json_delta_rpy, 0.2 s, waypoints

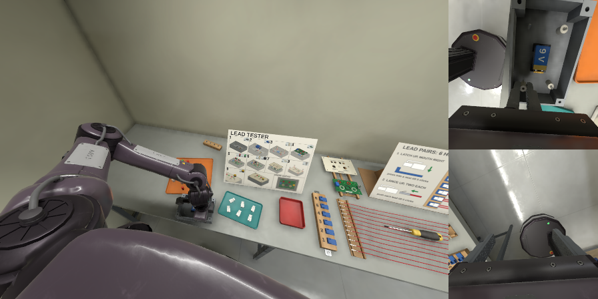R 136 -449 161, 0 0 -100, -99 11 0, 110. L 302 199 45, 0 0 -100, 97 26 0, 11. Base. Head 23 49. Camera 125 29 757, 61 26 -75, 39 -92 0

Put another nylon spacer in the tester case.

{"right": {"position": {"x": -0.2, "y": -0.1, "z": 0.0}}, "left": {"position": {"x": -0.5, "y": -0.1, "z": -5.2}, "grip": 0.06}, "base": {"forward": 0.0, "left": -0.1, "turn_left": 0.0}}
